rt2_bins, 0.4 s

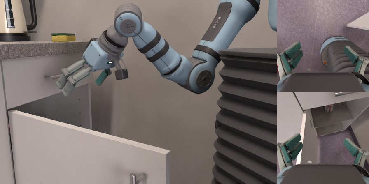R 466 -374 755, 36 -58 -73, -86 -51 -2, 120. L 357 212 603, 0 0 -100, 0 -100 0, 120. Camera 624 305 884, -43 -88 -21, -90 44 0

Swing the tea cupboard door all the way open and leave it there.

0 118 117 129 126 127 128 1 128 128 128 128 128 128 0
